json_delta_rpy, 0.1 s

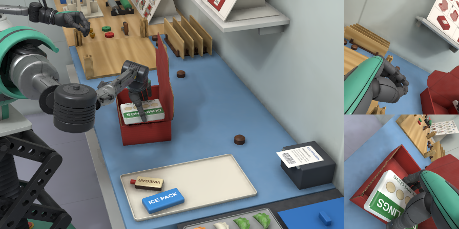R 384 -275 114, 19 -10 -98, 45 89 0, 90, tips 15 -5 125, 21 102 125, 4 97 125, -12 97 121, -28 96 106. L 481 211 213, 1 -95 -31, -100 1 -7, 0, tips 15 -41 124, 21 -51 126, 4 -49 125, -13 -51 122, -28 -53 109. Base. Camera -424 -1422 975, 54 66 -53, 77 -64 -1

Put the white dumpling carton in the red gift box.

{"right": {"position": {"x": 10.2, "y": 14.3, "z": -9.9}, "rotation": {"roll": 0.0, "pitch": 0.0, "yaw": -1.1}, "grip": 0.78}}
